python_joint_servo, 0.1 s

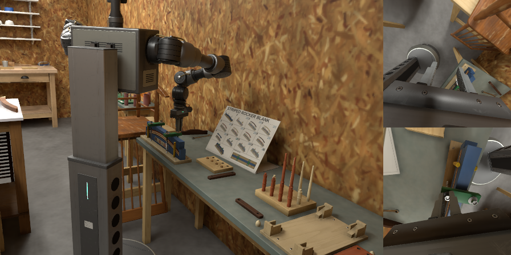R joints 79 24 -111 113 -70 -19 101, 406 -167 154, 0 0 -100, -97 22 0, 12. L joints 107 46 -118 121 -71 2 53, 447 316 307, 0 0 -100, 95 -32 0, 48. Torso joints 895. Base. Camera -1223 -903 667, 89 36 -27, 39 -92 5
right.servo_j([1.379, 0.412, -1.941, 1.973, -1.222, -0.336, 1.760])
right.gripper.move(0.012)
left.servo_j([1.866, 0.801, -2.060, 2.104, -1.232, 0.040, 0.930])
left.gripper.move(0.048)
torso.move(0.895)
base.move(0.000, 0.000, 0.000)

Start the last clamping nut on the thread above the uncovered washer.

right.servo_j([1.379, 0.406, -1.944, 1.974, -1.219, -0.329, 2.289])
right.gripper.move(0.000)
left.servo_j([1.866, 0.802, -2.061, 2.105, -1.232, 0.039, 0.930])
